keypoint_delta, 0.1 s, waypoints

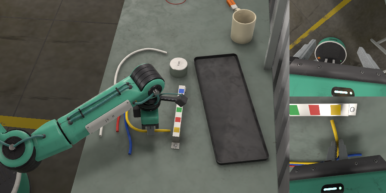R -30 1076 801, 0 100 0, 3 0 -100, 7. L -386 918 1374, 0 100 0, 60 0 -80, 110. Camera 1107, -3 76 65, 100 4 0

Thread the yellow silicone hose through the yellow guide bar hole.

R500496501502499493498499506 L500500500500500500500500500
